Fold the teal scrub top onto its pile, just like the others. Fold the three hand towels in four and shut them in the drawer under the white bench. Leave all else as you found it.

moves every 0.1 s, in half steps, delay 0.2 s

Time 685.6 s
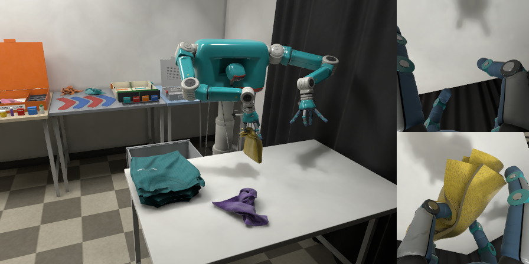C523 R576646604522597509591476535008t500488621i575500622m500509619r419500620e495593617 L655636618512594468564517575056t500535623i594500611m500465623r407500612e696569687

hold
hold
hold
hold
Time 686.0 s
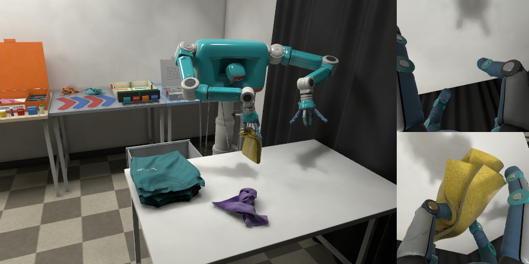C523 R576646604522597509591476535008t500488621i575500622m500509619r419500620e495593617 L655636618512594468564517575056t500535623i594500611m500465623r407500612e696569687

hold
R495498509501500498500
R488496516
R483494525
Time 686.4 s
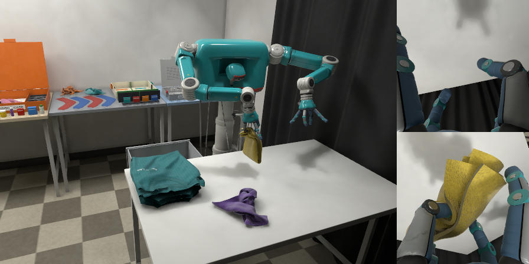C523 R576646605522597509590476535008t500488621i575500622m500509619r419500620e494593617 L655636618512594468564517575056t500535623i594500611m500465623r407500612e696569687

R476494532499500497500
R470496540
R465496544502500497500
R463494543
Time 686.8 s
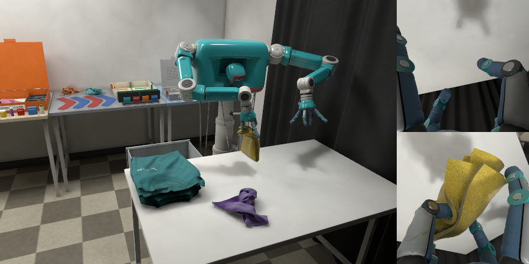C523 R572646610524597509590474535008t500488621i575500622m500509619r418500620e487595618 L655636618512594468564517575056t500535623i594500611m500465623r407500612e696569687

R461494542502500497500
R461496542
R460496541501500498500
R457496537502500497500
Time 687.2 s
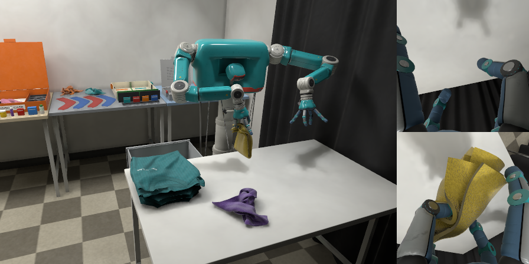C523 R564646619526596510590472535008t500488621i575500622m500509619r418500620e478598620 L655636618512594468564517575056t500535623i594500611m500465623r407500612e696569687

R457496537
R455496536502500497500
R454496535
R454496531501500498500
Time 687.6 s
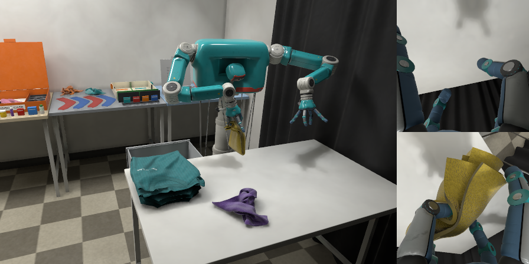C523 R555645627528595510589470535008t500488621i575500622m500509619r418500620e467600623 L655636618512594468564517575056t500535623i594500611m500465623r407500612e696569687

R454498531502500497500
R451498529503500495500
R450498526
R449500524502500497500
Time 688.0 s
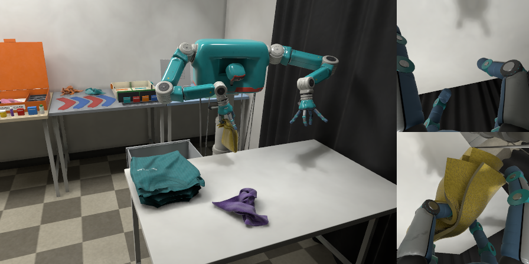C523 R544645634530595512588467534008t500488621i575500622m500510620r418500619e456601627 L655636618512594468564517575056t500535623i594500611m500465623r407500612e696569687

R447500520503500495500
R446498517501500494500m500475481
R446500517500500496500
R447500515502500497500
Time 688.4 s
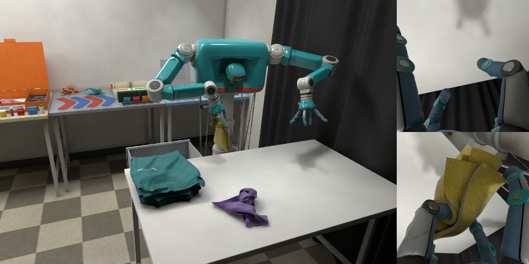C523 R532646639534593513587464534008t500488621i575500622m500510620r418500619e443599633 L655636618512594468564517575056t500535623i594500611m500465623r407500612e696569687

R447500515503500495500
R445500514503500495500
R444502516502500497500
R446502517502500497500
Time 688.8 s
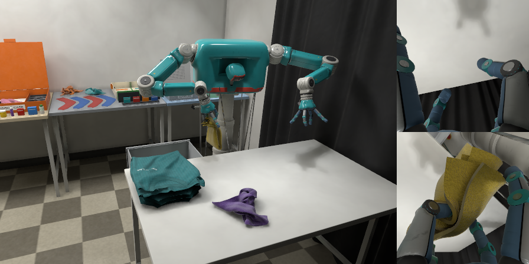C523 R521646642536592514586461533008t500488621i575500622m500510620r418500619e430593641 L655636618512594468564517575056t500535623i594500611m500465623r407500612e696569687

R446502517500500496500
R447502515500500496500
R447502515502500497500
R447502515502500497500
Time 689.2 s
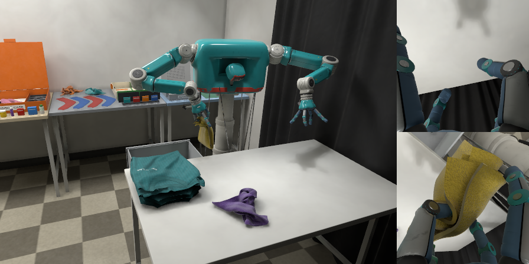C523 R509647645539591515585458533008t500488621i575500622m500510620r418500619e419585650 L655636618512594468564517575056t500535623i594500611m500465623r407500612e696569687

R445504514
R445506514502502497500
R445506514
R447508515501500498500
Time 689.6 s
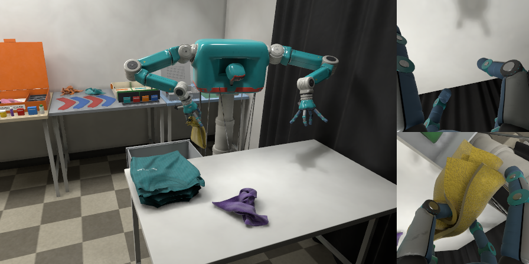C523 R499648648540590516584457533008t500488621i575500622m500510620r418500619e411574659 L655636618512594468564517575056t500535623i594500611m500465623r407500612e696569687

R448510518500500496500
R451516520500500496500
R455522522502500497500
R472532523499500502500
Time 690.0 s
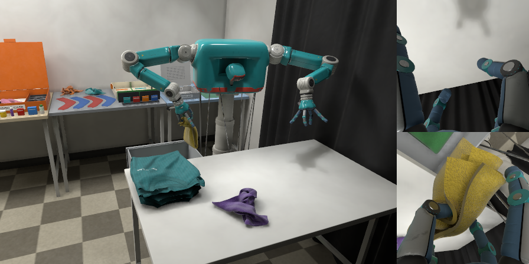C523 R488650651543589516583454532008t500489621i575500622m500510620r417500619e407564666 L655636618512594468564517575056t500535623i594500611m500465623r407500612e696569687

R490542522498500508500
R499548518498500508500
R503550515498500508500
R505548512498500508500
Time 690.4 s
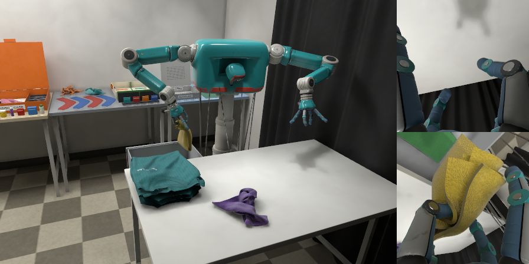C523 R483660656540590515584457532008t500488621i575500622m500510620r417500619e407569668 L655636618512594468564517575056t500535623i594500611m500465623r407500612e696569687

R507540509497500505500
R506528506498500503500t500519488
R506518506
R503508502499500502500
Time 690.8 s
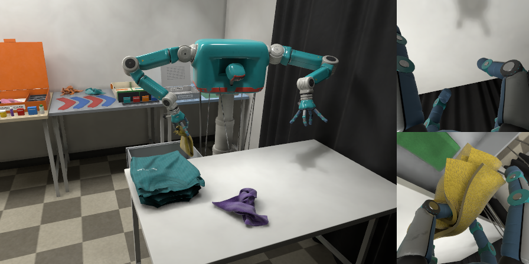C523 R484669658537592514586461533008t500488621i575500622m500510620r417500619e409578669 L655636618512594468564517575056t500535623i594500611m500465623r407500612e696569687

R502502501t500519487
Rm500474481
hold
hold
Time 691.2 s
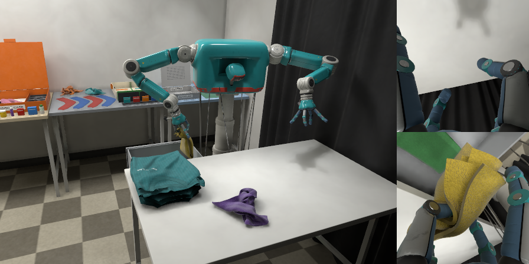C523 R484671658535593513586462533008t500488621i575500622m500510620r417500619e409580669 L655636618512594468564517575056t500535623i594500611m500465623r407500612e696569687

E488501
Rm500474480 E462504
E428507
E395510
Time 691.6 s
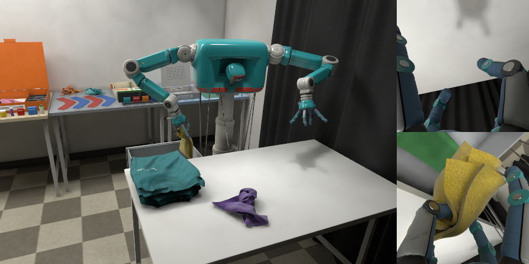C523 R484671658536593513586462533008t500488621i575500622m500509620r417500619e409580669 L655636618512594468564517575056t500535623i594500611m500465623r407500612e696569687

E373512
E364513
E371512
E392510
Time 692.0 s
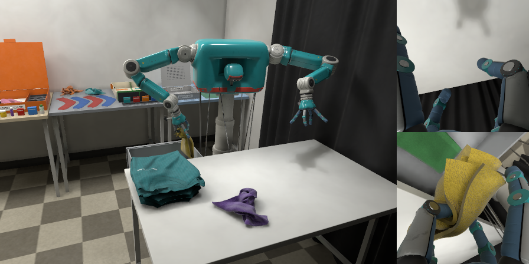C523 R484671658536593513586462533008t500488621i575500622m500509620r417500619e409580669 L655636618512594468564517575056t500535623i594500611m500465623r407500612e696569687

E425507
hold
hold
hold
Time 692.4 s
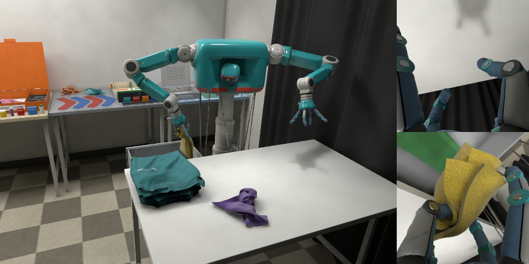C523 R484671658536593513586462533008t500488621i575500622m500509620r417500619e409580669 L655636618512594468564517575056t500535623i594500611m500465623r407500612e696569687

hold
hold
hold
hold
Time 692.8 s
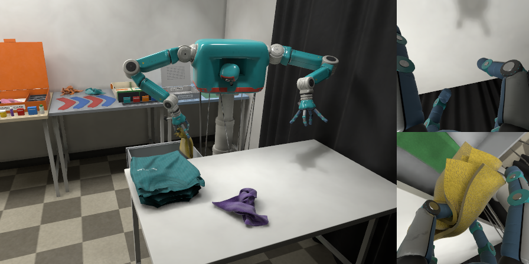C523 R484671658536593513586462533008t500488621i575500622m500509620r417500619e409580669 L655636618512594468564517575056t500535623i594500611m500465623r407500612e696569687

hold
hold
hold
hold
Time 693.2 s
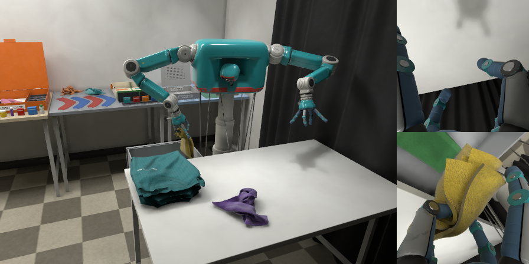C523 R484671658536593513586462533008t500488621i575500622m500509620r417500619e409580669 L655636618512594468564517575056t500535623i594500611m500465623r407500612e696569687

hold
hold
hold
hold
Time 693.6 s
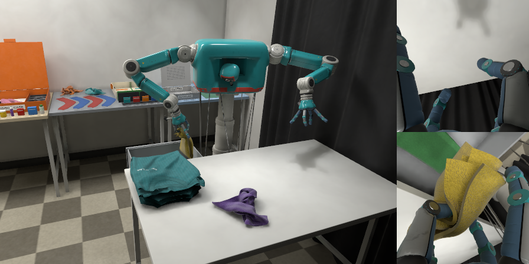C523 R484671658536593513586462533008t500488621i575500622m500509620r417500619e409580669 L655636618512594468564517575056t500535623i594500611m500465623r407500612e696569687

hold
hold
hold
hold
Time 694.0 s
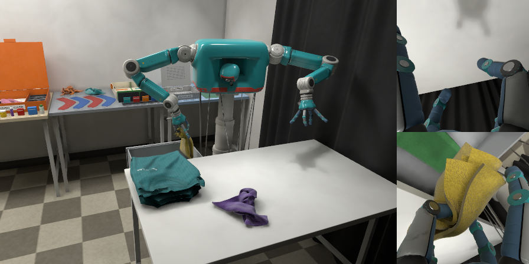C523 R484671658536593513586462533008t500488621i575500622m500509620r417500619e409580669 L655636618512594468564517575056t500535623i594500611m500465623r407500612e696569687

R500502504
R499506507499500503500
R498514510
R499518513498500505500
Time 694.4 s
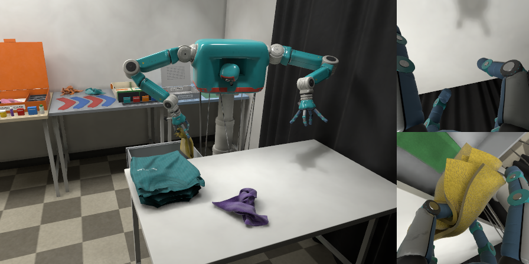C523 R484672659535593513587463533008t500488621i575500622m500509620r417500619e409581669 L655636618512594468564517575056t500535623i594500611m500465623r407500612e696569687

R499524518498500505500
R500526520498500505500
R498526520499500507500
R499524522497500508500
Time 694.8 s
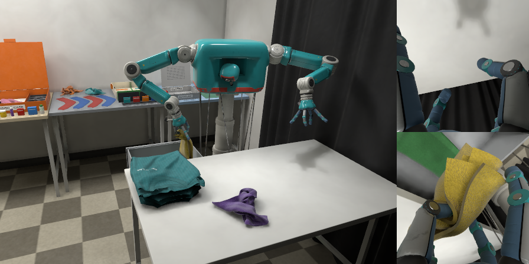C523 R484676661532594512588466534008t500488621i575500622m500509620r417500619e410585672 L655636618512594468564517575056t500535623i594500611m500465623r407500612e696569687

R500524524496500506500
R500524526498500505500
R499520529498502505500
R499518529
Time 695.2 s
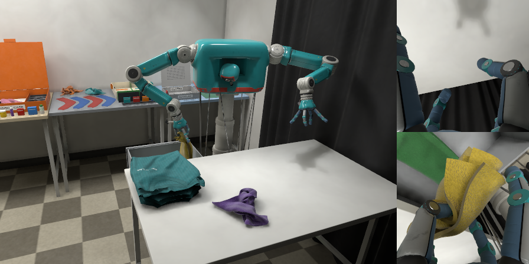C523 R483683667527596510589471535008t500488621i575500622m500509620r417500619e412591676 L655636618512594468564517575056t500535623i594500611m500465623r407500612e696569687

R501516532499500503500
R501514532
R503514531499500503500
R505516531499500503500m500475481
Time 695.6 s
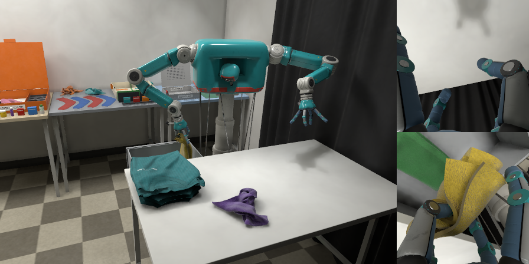C523 R483687673525596509590474535007t500488621i575500622m500509620r417500619e412594680 L655636618512594468564517575056t500535623i594500611m500465623r407500612e696569687

R506518530499500503500
R508518529499500503500
R511518526499500503500
R513518525499500503500
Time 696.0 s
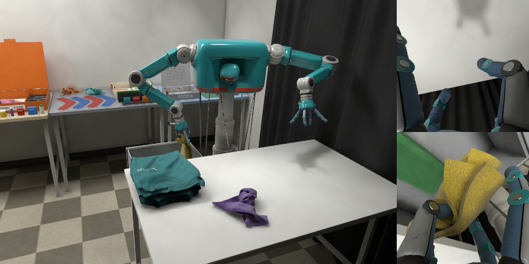C523 R484691679523597509590475535007t500488621i575500622m500509620r417500619e414598685 L655636618512594468564517575056t500535623i594500611m500465623r407500612e696569687

R517518523499500503500
R517520523499500503500
R512524519499500503500
R509528511t500520486
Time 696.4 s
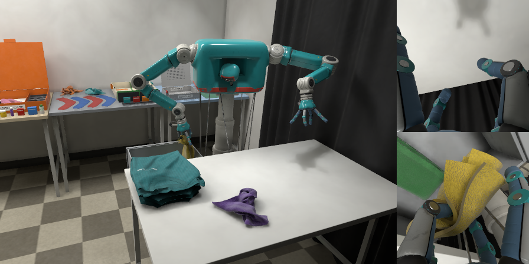C523 R487695684521597508591477535007t500488621i575500622m500509620r417500619e417604690 L655636618512594468564517575056t500535623i594500611m500465623r407500612e696569687

R502530504
R493530499501500497500
R488526497
R487522495501500497500
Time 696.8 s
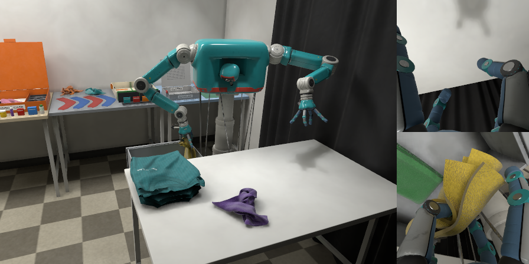C523 R489702686521598508591478535007t500488621i575500622m500509620r417500619e420607690 L655636618512594468564517575056t500535623i594500611m500465623r407500612e696569687

R489516496
R492508497501500497500
R496502500
R498500501
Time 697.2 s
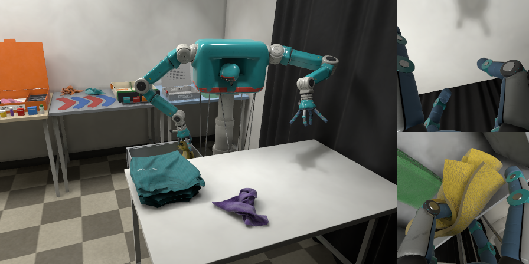C523 R486706685523597508591476535007t500488621i575500622m500509620r417500619e420608689 L655636618512594468564517575056t500535623i594500611m500465623r407500612e696569687

hold
hold
hold
hold
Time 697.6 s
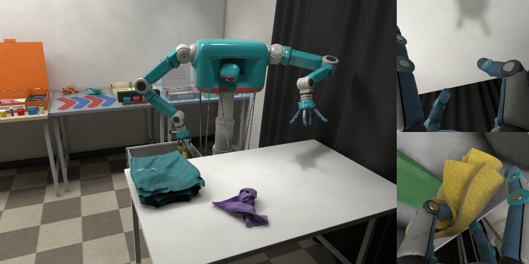C523 R486707685523597509590475535007t500488621i575500622m500509620r417500619e420608689 L655636618512594468564517575056t500535623i594500611m500465623r407500612e696569687

hold
hold
R500498500
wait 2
R497500499
R495504498
R490508498
R485512496501500497500
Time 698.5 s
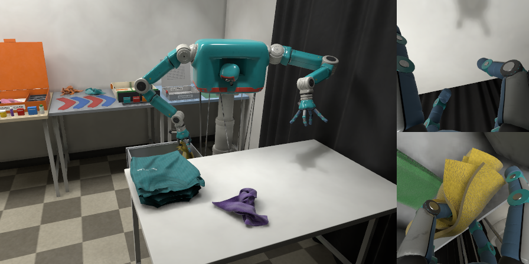C523 R485708684523597509590475535007t500488621i575500622m500509620r417500619e420608689 L655636618512594468564517575056t500535623i594500611m500465623r407500612e696569687

R482516495
R480518494501500497500
R480518494501500497500
R478518494501500497500
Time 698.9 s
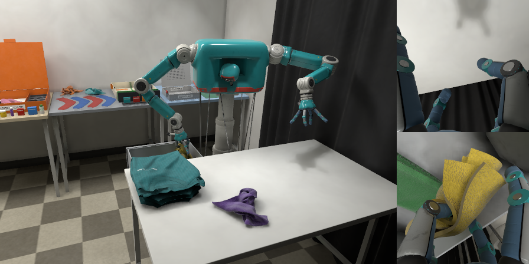C523 R482711683525596509590473535007t500488621i575500622m500509620r417500619e420607687 L655636618512594468564517575056t500535623i594500611m500465623r407500612e696569687

R480518494501500497500
R480518494501500497500
R480518494501500497500
R480518494501500497500
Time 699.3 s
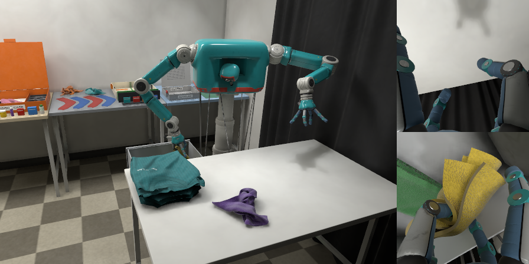C523 R478716682527596510589471535007t500488621i575500622m500509620r417500619e420607684 L655636618512594468564517575056t500535623i594500611m500465623r407500612e696569687

R480518494501500497500
R480518494501500497500
R480518494501500497500
R482518493501500497500
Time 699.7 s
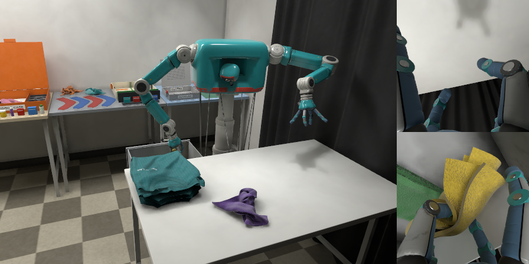C523 R473720680529595511589469534007t500488621i575500622m500509620r417500619e421607680 L655636618512594468564517575056t500535623i594500611m500465623r407500612e696569687

R480518494501500497500
R479518492501500497500
R479518492501500497500
R480518494501500497500
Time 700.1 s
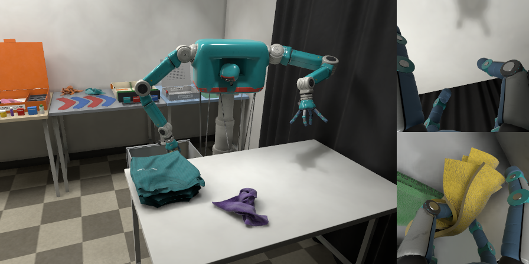C523 R469724679530595512588467534007t500488621i575500622m500509620r417500619e423608675 L655636618512594468564517575056t500535623i594500611m500465623r407500612e696569687

R480516494501500497500
R480516494501500497500
R477516493503500497500
R477516493503500497500
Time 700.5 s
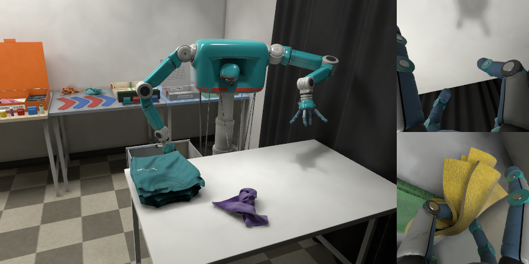C523 R464729677532594512588465534007t500488621i575500622m500509620r417500619e426609667 L655636618512594468564517575056t500535623i594500611m500465623r407500612e696569687

R476516491501500497500
R478516494501500497500
R477516493501500497500 L501496502
R479516492501500497500
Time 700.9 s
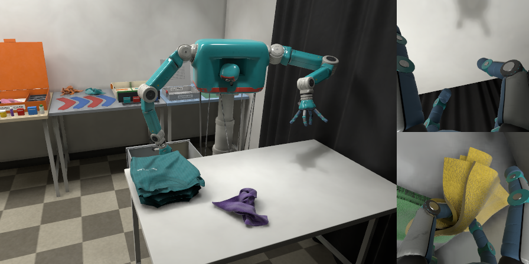C523 R460733675535593513587463533007t500488621i575500622m500509620r417500619e433612658 L655636618512594468564517575056t500535623i594500611m500465623r407500612e696569687

R479518492503500497500
R480518494503500497500
R482516495502500495500
R486514497t500520487m500474480e515522520
